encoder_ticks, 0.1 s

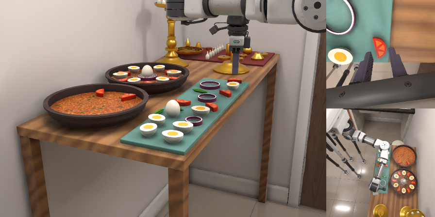R joints 4 88 95 92 -87 -85 63, 596 -419 62, 1 0 -100, 36 -93 0, 31. Torso joints 675. Base. Camera 75 839 411, 52 -78 -35, -84 -54 -2
2092,3048,3132,3092,1054,1082,2766,31,675,0,0,2048

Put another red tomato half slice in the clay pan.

2094,3033,3156,3085,1070,1107,2768,31,675,0,0,2048
